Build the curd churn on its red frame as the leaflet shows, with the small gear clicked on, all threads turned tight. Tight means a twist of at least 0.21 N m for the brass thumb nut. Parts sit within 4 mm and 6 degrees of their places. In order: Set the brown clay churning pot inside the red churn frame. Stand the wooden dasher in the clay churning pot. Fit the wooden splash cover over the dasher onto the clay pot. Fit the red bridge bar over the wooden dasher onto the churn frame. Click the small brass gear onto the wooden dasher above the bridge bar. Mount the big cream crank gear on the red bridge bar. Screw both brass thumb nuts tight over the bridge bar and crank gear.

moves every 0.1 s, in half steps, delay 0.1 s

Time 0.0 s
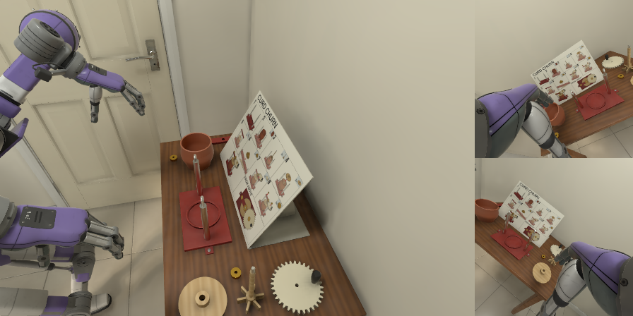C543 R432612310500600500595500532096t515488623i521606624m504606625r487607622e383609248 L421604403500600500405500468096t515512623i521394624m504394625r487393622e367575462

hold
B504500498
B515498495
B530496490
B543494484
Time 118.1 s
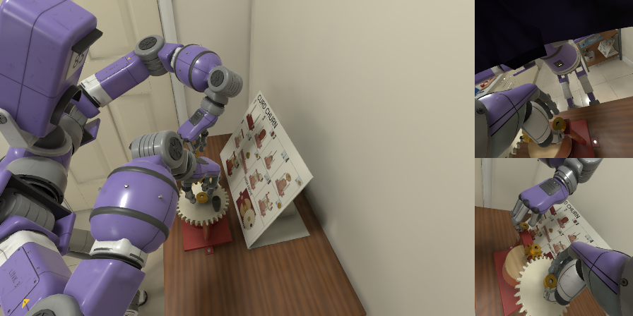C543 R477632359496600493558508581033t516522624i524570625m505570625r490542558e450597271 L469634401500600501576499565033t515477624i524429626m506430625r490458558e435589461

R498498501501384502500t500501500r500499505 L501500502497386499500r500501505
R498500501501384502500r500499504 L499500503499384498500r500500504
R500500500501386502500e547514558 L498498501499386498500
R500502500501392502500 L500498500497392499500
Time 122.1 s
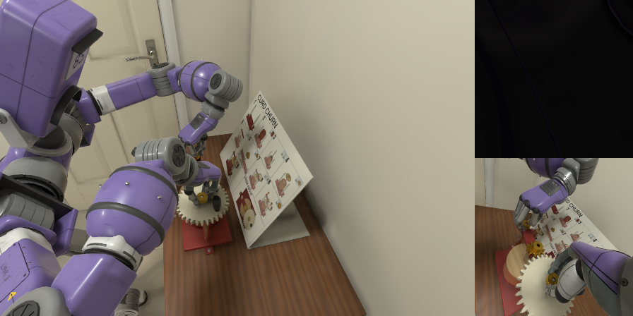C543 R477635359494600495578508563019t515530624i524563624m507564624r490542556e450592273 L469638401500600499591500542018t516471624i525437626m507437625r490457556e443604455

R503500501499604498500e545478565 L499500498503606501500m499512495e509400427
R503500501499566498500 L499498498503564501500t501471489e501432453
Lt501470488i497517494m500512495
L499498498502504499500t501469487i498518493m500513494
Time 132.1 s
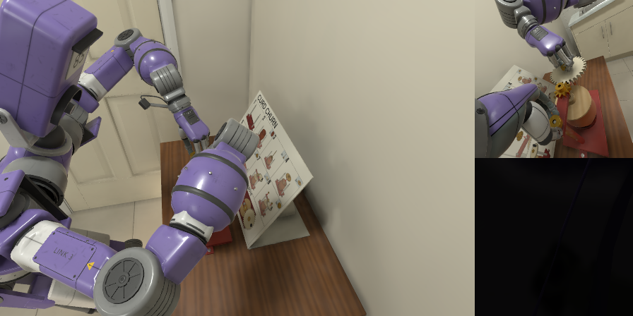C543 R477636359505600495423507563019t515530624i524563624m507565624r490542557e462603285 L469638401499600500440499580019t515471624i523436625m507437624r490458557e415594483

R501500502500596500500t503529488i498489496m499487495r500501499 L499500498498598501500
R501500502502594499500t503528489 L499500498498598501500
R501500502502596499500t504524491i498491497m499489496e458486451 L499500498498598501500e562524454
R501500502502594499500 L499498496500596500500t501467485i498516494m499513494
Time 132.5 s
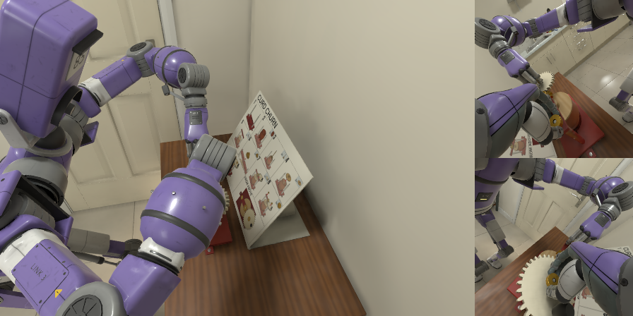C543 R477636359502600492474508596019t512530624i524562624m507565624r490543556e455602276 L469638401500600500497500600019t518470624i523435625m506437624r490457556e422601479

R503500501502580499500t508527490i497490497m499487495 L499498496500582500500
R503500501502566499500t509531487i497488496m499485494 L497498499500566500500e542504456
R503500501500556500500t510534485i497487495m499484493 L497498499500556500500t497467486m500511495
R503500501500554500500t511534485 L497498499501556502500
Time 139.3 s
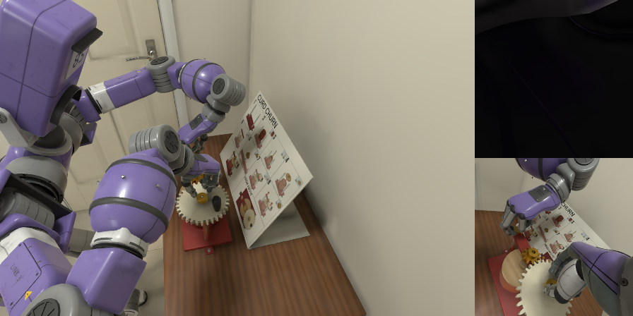C543 R477631361495600495570507571027t517527624i524569625m506569625r490539563e451595273 L468638402500600500593500537013t523466623i524440624m506435624r490457555e442602457

R501508491500418500500i500501500
R502516493500420500500r500500501 Lt485474487i498508497m500517492
R501522496501444502500
R501524496501476502500
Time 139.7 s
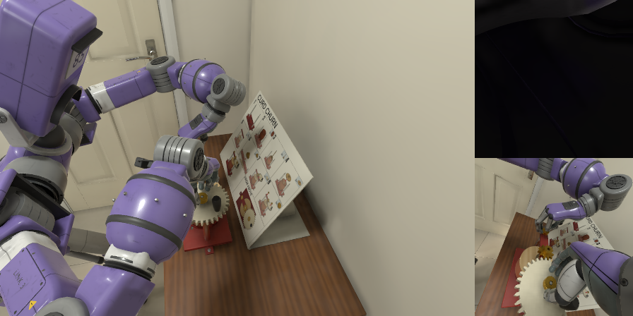C543 R477633360499600493521507597033t515523624i524571625m506571626r490540566e451600271 L468638402500600500593500537013t523465623i524440624m505435625r490457555e442602457

R501516496
Lt485473486i499509496
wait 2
R501504496t500504500i500495500m500495500 Li498508497m500518491
R503504495t500510500i500490500m500490500
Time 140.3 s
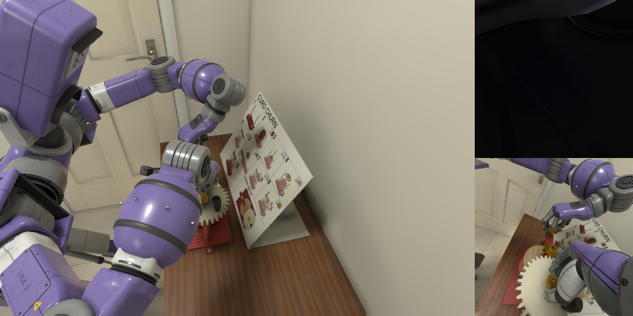C543 R477635360498600493516507598033t515523624i524571625m506571625r490540566e451602271 L468638402500600500593500537012t523465623i524440623m505435624r490457555e442602457

Rt500505499i500497499m500497499
R503504495500502500500t501515496i499493498m500494497r500500498
R501504497500508500500t503527490i498490496m499489494r500500497
R501502497500516500500t503533486i498485495m499484493
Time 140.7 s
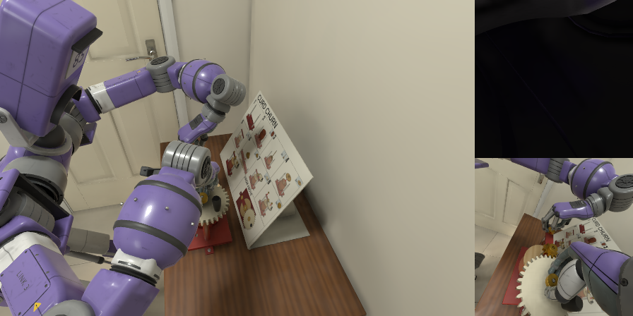C543 R477636359498600493517507598021t515529624i524564625m506566624r490540565e451602271 L468638402500600500593500537013t523465623i524440624m505435624r490457555e442602457

R501500497500528500500r500500497
R504500499500538500500t504533486i498485495m500484494r500500497 L504498488
R504500499501544497500 Li499507498
R504500499501548497500t507533486i497487496r500501497e493482498
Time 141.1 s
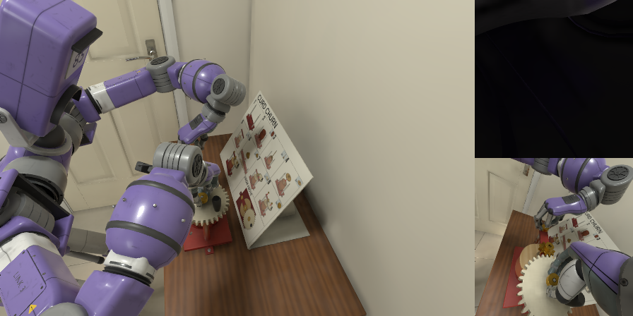C543 R477636359497600493535508593019t513530623i524562624m506565624r490540561e450601270 L468638402500600500593500537013t523466623i524440624m505435624r490457555e442602457

R504500499500550500500m499483493
R506500498500550500500t511533486r500501497
R507502496500550500500t514534485
R507500496500548500500
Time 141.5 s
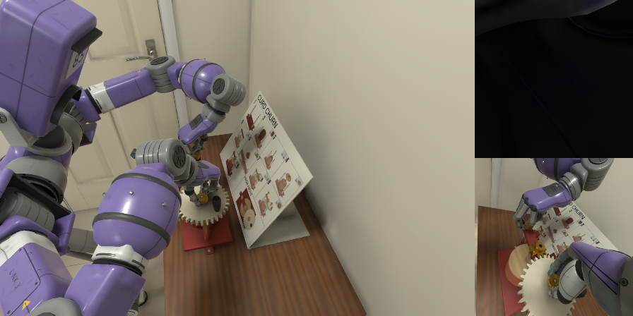C543 R477636360495600495564507576018t506530623i524560624m508565625r490541558e450598270 L468638402500600500593500537013t523465623i524440624m505435624r490457555e442602457

R506500494500530500500t518534485m497482492r500501499
Rt521534485i498490496
R508500493497506499500
hold
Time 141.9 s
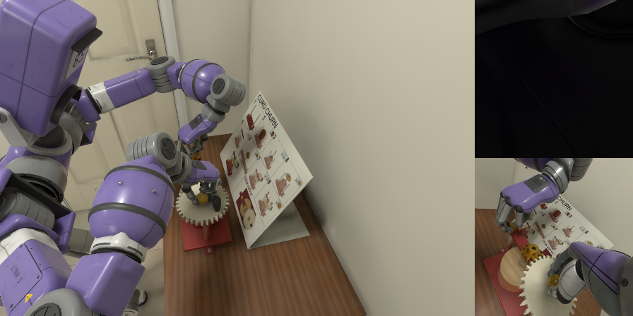C543 R477636360495600496579507561016t516531623i524558624m505566625r490542557e451596272 L468638402500600500593500537013t523465623i524440624m505435624r490457555e442602457

Rt500529487i498489496m500477490r500501499
R504496488t496513494i498489496m501483493 L502494489t491478491i499505499m501514494
R498474494t493504499i499494498m502490496r500500502 L501472496t495493498i500502499m500505498
R494448496500500500500t492486505i500505501m501501500r500499505e496472508 L499448498t500501500i500500499m499500500
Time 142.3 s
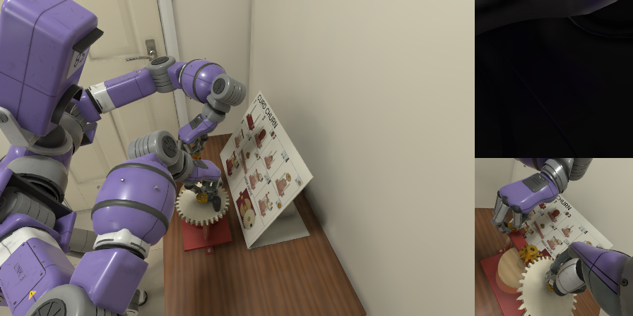C543 R478636361495600496580507560000t528550617i523557624m504561624r490543556e451596273 L468638402499600500593500537013t523465623i524439624m506435624r490457555e442602457

R494432487502496499500t490474507i501512502m500508500r500497507e486472496 L499436496499494498500t499502500i500499499m499500499
R494436475502490499500t491475506i501512501m500512502r500498507e478484484 L499448496500484500500t500510502i500495501m500495501r500501502
R490450457503480497500i500509501r500499505 L498472511500460500500t497512502i500491502m501493501r500501505e480482528
R481460437503470497500r500500503 L496486525500438500500t495510501m501495501r500501506e457490561
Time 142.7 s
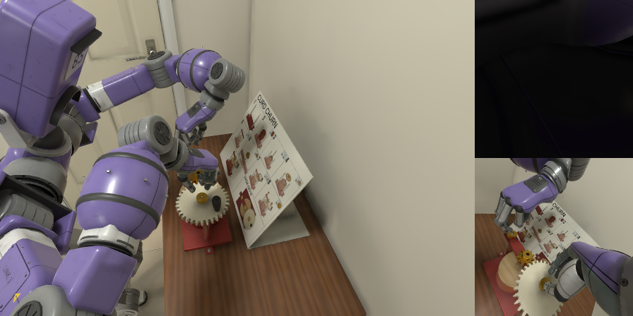C543 R476624358495600496578506562024t518529624i524567625m506568625r490540563e449592271 L468627401500600500591500542016t522467623i525438624m505433624r490457556e441597456

R474468422503466497500e444546441 L487490532500424500500t495506501i499495501m501498501r500501505e442490579
R474474418503466497500 L486490534500418500500r500501505e430494581
R483484430503472497500 L488492534500418500500t498501500i499498500r500501504e424498576
R488488447502478499500 L491494535498416501500i500499500r500501503e422496569
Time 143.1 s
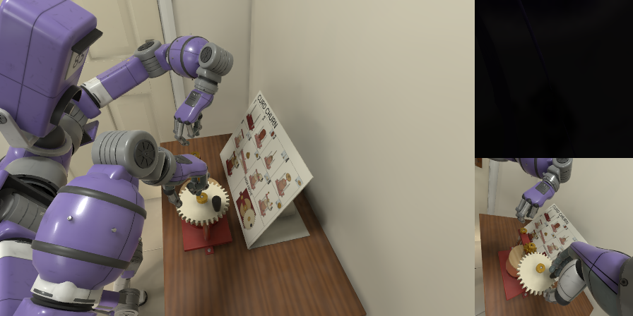C543 R472616341500600499560501580033t515523624i523571625m506570625r490540566e434601257 L466625408500600500552499586032t516477625i524430625m506429626r490459564e426595474

R492494471500488500500 L489492535498416501500
L488494534500418500500
L488496534500418500500
R502502499 L489494531498418501500e418494538
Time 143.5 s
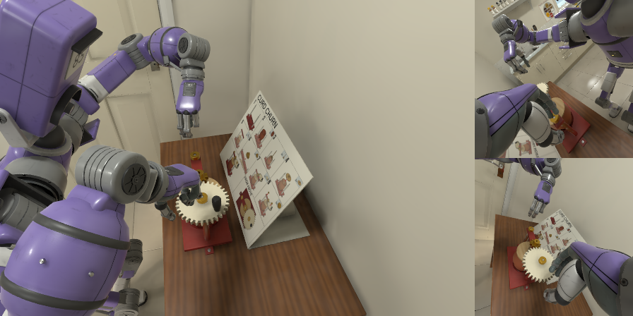C543 R470615336501600500553500585033t515523624i523571625m506570625r490540566e431602256 L464623415500600500500500600032t515477624i524429625m506429626r490460566e413594484

L490494527498430501500e435496526
L492496520500448500500e460510518
L496498512500470500500
hold
